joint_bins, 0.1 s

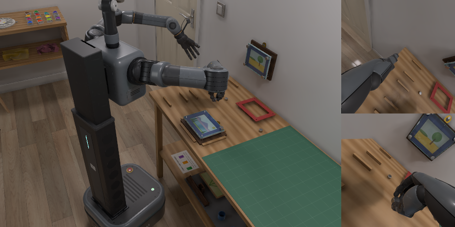R joints 63 93 -78 121 -130 53 -104, 500 -284 887, 1 -1 -100, 97 -24 1, 11, tips 17 34 123, 25 64 125, 6 59 124, -14 43 56. L joints 83 55 -82 82 -72 46 -84, 626 -20 1029, -9 -86 -50, -65 -33 68, 27, tips 58 -103 74, 33 -140 101, 6 -153 101, -22 -144 97. Torso joints 643. Base. Camera -679 -1081 1867, 57 55 -61, 70 -71 0

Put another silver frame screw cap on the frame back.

126 135 126 132 132 115 113 0 128 128 128 128 128 128 128 128 128 128 128 128 128 128 128 128 128 128 128 70 128 128 128 128 128 128 128 128 128 128 128 128 128 128 128 128
